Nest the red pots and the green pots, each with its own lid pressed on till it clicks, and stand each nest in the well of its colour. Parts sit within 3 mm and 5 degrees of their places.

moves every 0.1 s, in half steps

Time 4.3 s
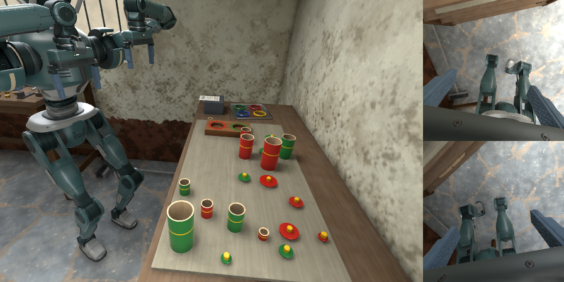C530 R398557421500600500452500412110e352514363 L430548486500600499452500413110e445506559

hold
R500502500 L500496500
Re501494498 L500488500e500488500
Re502488496 L500478500e500478500
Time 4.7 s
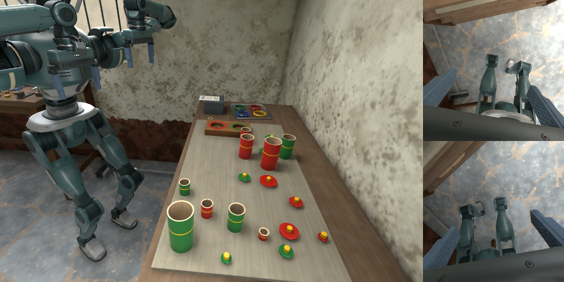C530 R398557421500600500452500412110e352514363 L430546486500600499452500413110e445506559

Re502482496 L500472500e500470500
Re502484496 L500472500e500470500
R500500500e502484496 L500474500e500474500
R500498500e501490498 L500482500e500482500
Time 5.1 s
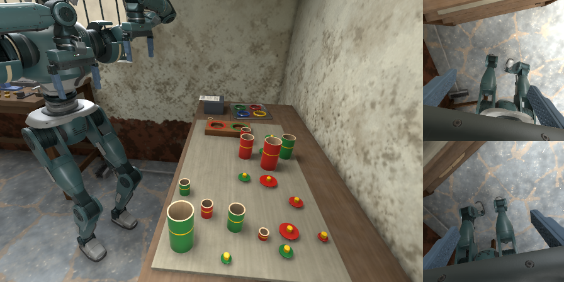C530 R398557421500600500452500412110e352510362 L430540486500600499451499413110e445499559

hold
hold
R500500500
B501500503
B503500509
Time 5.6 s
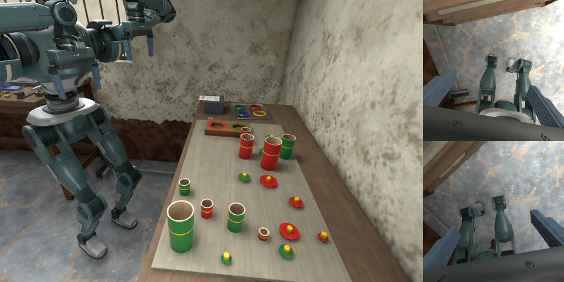C530 R398557421500600500452500412110e353510362 L430540486500600499452500412110e445499559

B506499518
B510499527
B513499536
B516499544
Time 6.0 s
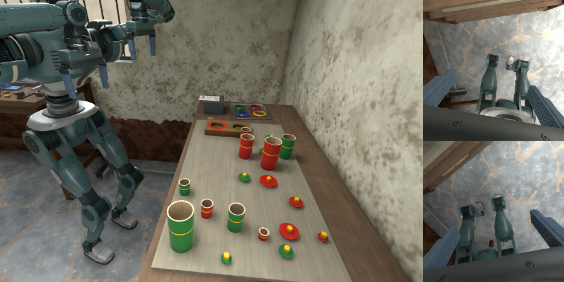C530 R406557423500600500459500409110e365510361 L433540491500600499458500409110e443499564

B518499552
B521499559
B523499565
B525498571
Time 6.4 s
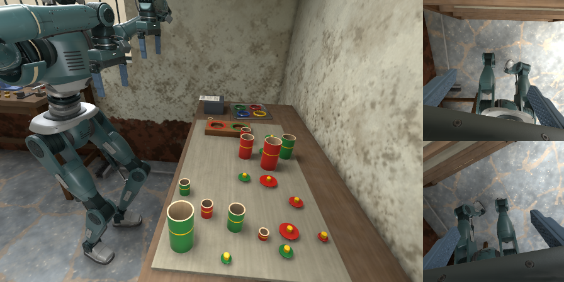C530 R423557430500600500475500403110e393510362 L439540502500600499474500403110e436499575

B526499575
B527499579
B529499583
B529499584
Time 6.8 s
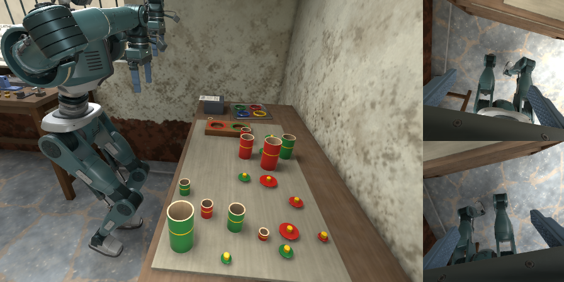C530 R444557445500600500497500400110e430510372 L443540518500600499497499400110e424499589

B530499585
B530499586
B530499584
B529499583
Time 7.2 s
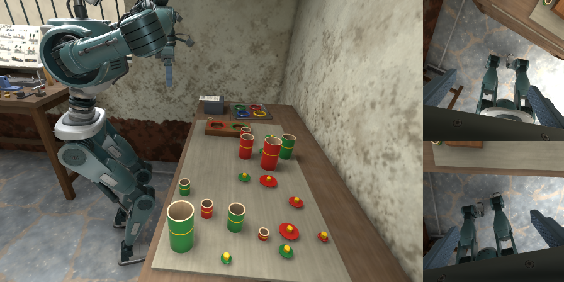C530 R463557465500600500522500402110e467510391 L444540536501600500521499402110e407499600

B528499580
B527499577
B526499573
B523498567
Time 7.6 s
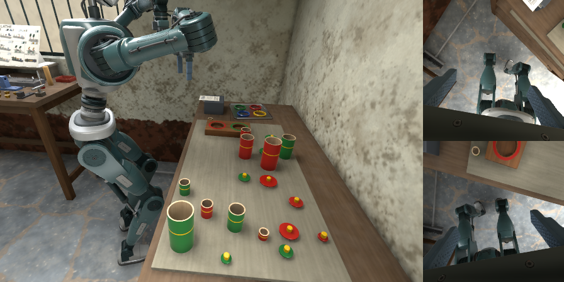C530 R475557488500600500544500410110e496510416 L440540552501600500543499410110e390499606

B521498561
B519499555
B517499548
B514499539
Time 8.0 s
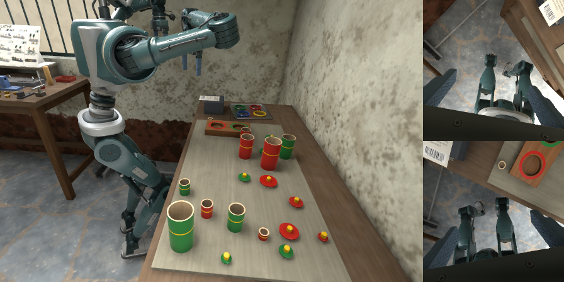C530 R480557505500600500558500418110e512510438 L436540563501600500557499418110e377499608

B511499530
B507500522
B504500514
hold
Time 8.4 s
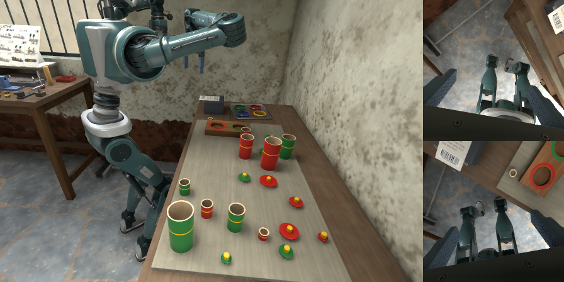C530 R481557513500600500563500423110e518510448 L433540568501600500563499422110e371499609

hold
hold
hold
hold
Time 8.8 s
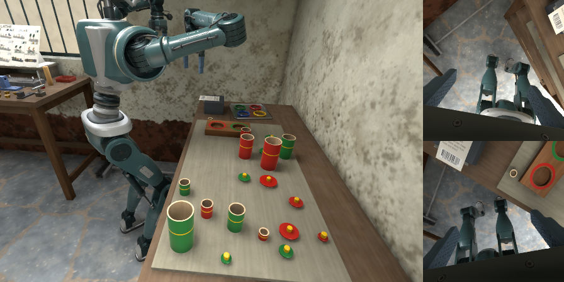C530 R481557513500600500563500423110e518510448 L433540568501600500563500422110e371499609

R504502488500504500500
R511502474500508500500
R517506453500516500500
R523508435500522500460
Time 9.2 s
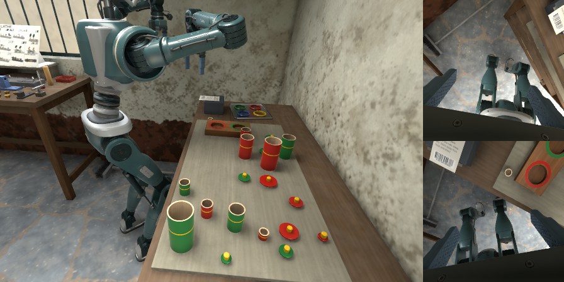C530 R483558509500600500560500420110e518511442 L433540568501600500563499422110e371499609

R530514417500528500460
R534516403500532500460
R533520396498534499460
R532520395498536499460
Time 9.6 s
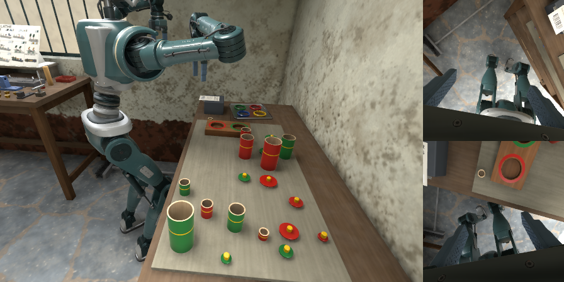C530 R490561489501600501539500408079e514519419 L433540568501600500563499422110e371499609

R531520392497536501460
R531520392499536502462
R529522392498534499500
R527522391498536499500
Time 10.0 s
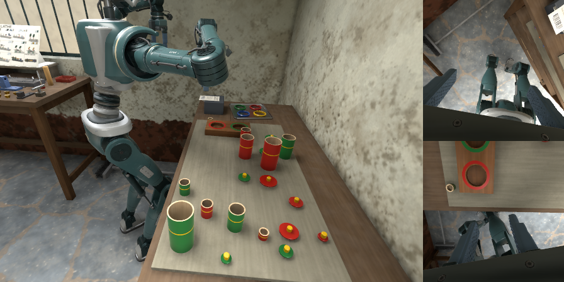C530 R497566467500600501515501401043e498529395 L433540568501600500563499422110e371499609

R524520392498536499500e394554421
R524520392498536499500
R524522392500534500500e385538443
R523524391497534501500e383506451
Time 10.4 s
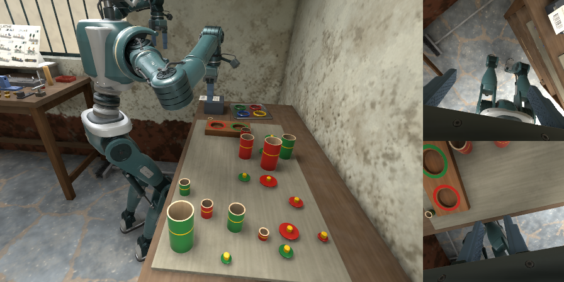C530 R502570446500600501489501401032e475539379 L433540568501600500563499422110e371499609

R521524390497536501500e384480460
R520522392498536499500e394460475
R518522391498536499500e402454483 Le500502500
R518522391498534499500e419464492
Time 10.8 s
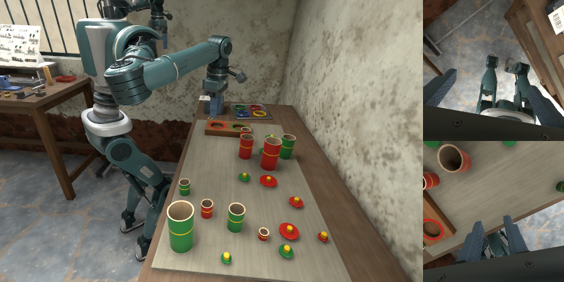C530 R506575426500600500467500406032e453533373 L433540568501600500563499422110e371498609

R516522392498534499500e433484496
R514522391498536499500e449498499
R511522392498536499500e455502500
R510524394498534499500e470504501
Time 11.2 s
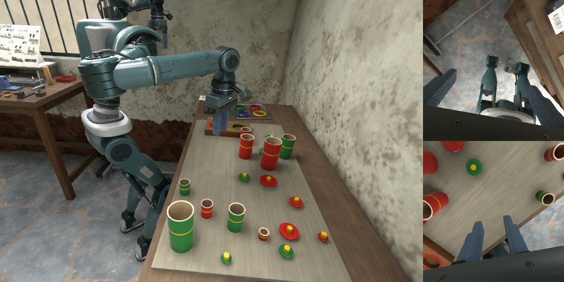C530 R510580401500600500441500419032e441531372 L433540568501600500563499422110e371499609

R508524393498534499500e475506501
R508524393498536499500e488504501
R507524392500536500500e494506499
R505524391500534500500e501504498
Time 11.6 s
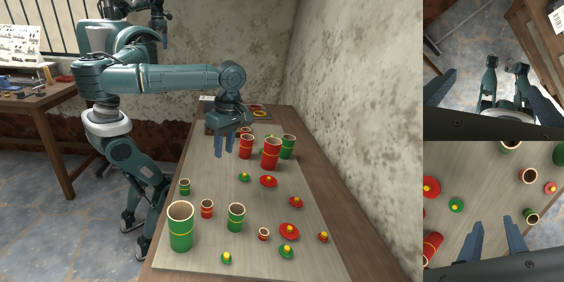C530 R512585378500600500423500436032e438532372 L433540568501600500563499422110e371499609

R504524393498534499500e506508501
R502524392498536499500
R503524394498534499500
R501524394498534499500
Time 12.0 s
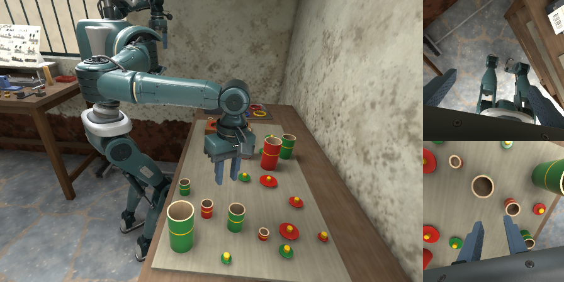C530 R513590356500600501409500458032e441533372 L433540568501600500563499422110e371499609

R500526395498532499500
R499528397498528499500e547516499
R499534408500518500500e553522501
R499544421
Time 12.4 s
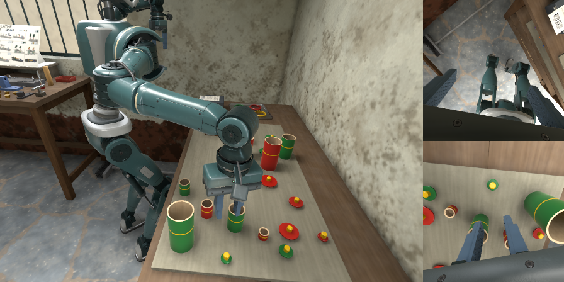C530 R513597334500600501403500476032e450536372 L433540568501600500563499422110e371499609

R500554442
R501560458
R503550472498500499500
R502532483
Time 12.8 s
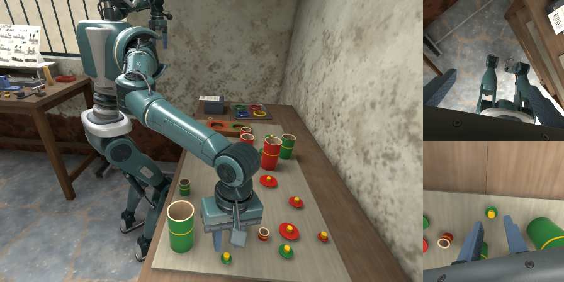C530 R513608324500600501403500477032e459541374 L433540568501600500563499422110e371499609

R502516492
hold
hold
hold
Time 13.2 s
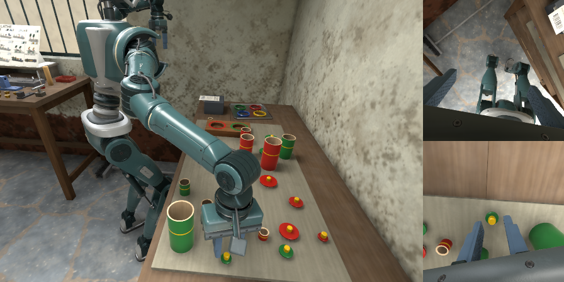C530 R513610323500600500403500477032e460542374 L433540568501600500563500422110e371499609

R503502504
R505506509
R505510509497500501500
R504514506
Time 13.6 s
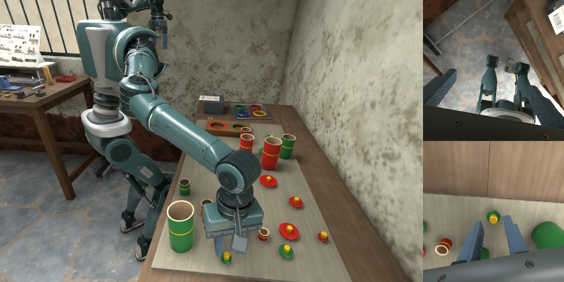C530 R514612325500600499403499477032e460542374 L433540568501600500563500422110e371499609

R501520503500500500500
R501524503
R500520500
R500512500
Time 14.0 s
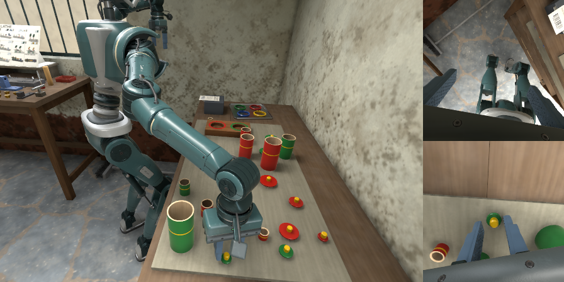C530 R514616325500600500403500477032e461544375 L433540568501600500563500422110e371499609

hold
hold
R500500500500500500468
hold
hold
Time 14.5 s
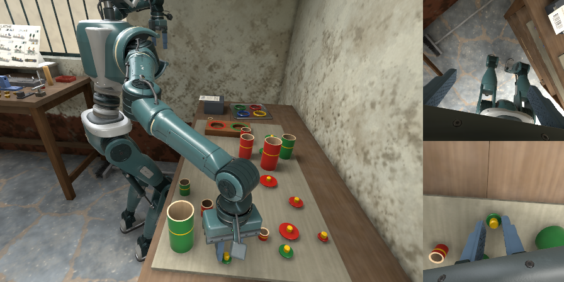C530 R514616325500600500403500477021e461545375 L433540568501600500563500422110e371499609

hold
hold
hold
R500498500
R500486500
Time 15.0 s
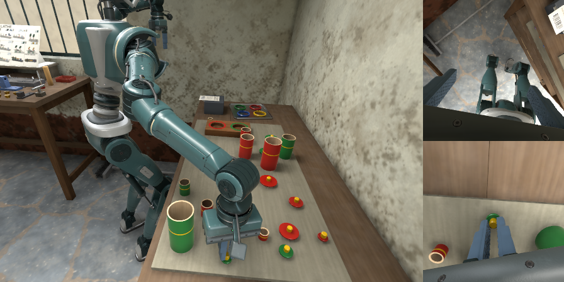C530 R514616325500600500403500477012e461545375 L433540568501600500563500422110e371499609

R501472503
R500450509
R500432518e470472492
R499420533e457468492
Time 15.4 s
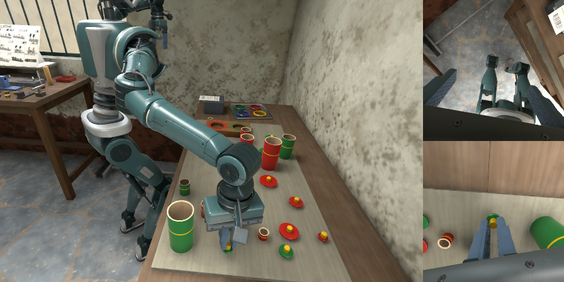C530 R514606327500600499403500477012e457540374 L433540568501600500563500422110e372499609

R500420549e455466491
R499438564e452472494
R498460577e453482497
R497482592e453494499
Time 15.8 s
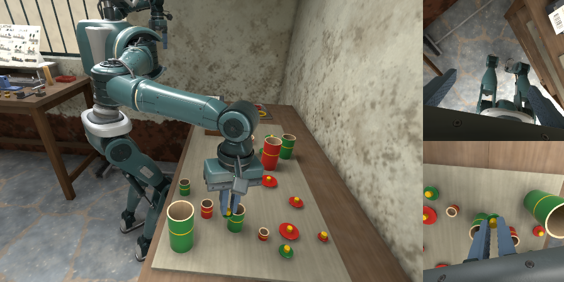C530 R513593339500600499403499477012e446534372 L433540568500600500563500422110e372499609

R499494606
R498500613
R497502615
R498504617e477504502
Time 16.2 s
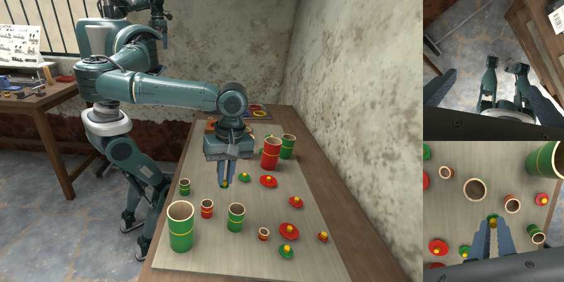C530 R512592362500600499403500477012e438533372 L433540568501600500563500422110e372498609

R499506615e488510501
R498508617
R497508615
R498510617e519502498
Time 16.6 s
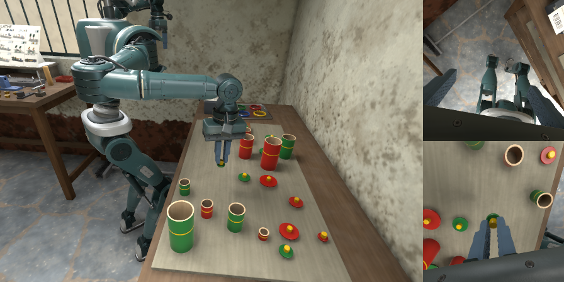C530 R511593386500600499403499477012e438533372 L433540568501600500563500422110e372498609

R499508615501498498500e528506498
R498508617e537506498 Le503506499
R497508615e549504500
R498510617e563502500
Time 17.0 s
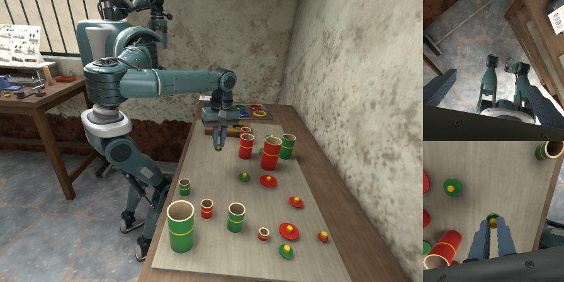C530 R509594410500600499403500476012e445534372 L433540568501600500562500422110e372499609

R499512615e576504504 Le498496499
R499510615e587502509
R499508615e597500516
R496510616e607498526
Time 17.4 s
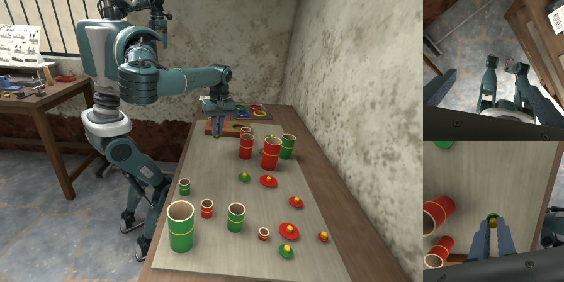C530 R508596434500600499403500476012e463534375 L433540568501600500563500422110e371499609

R496510616e615498539
R496510616
R498510617503500499500
R498510617
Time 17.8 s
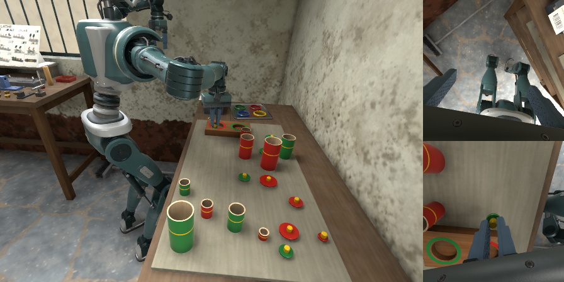C530 R507598457500600499403500476012e488534386 L433540568501600500563500422110e371499609

R496512616
R496510616
R494510615e590494611
R494512615e576494618
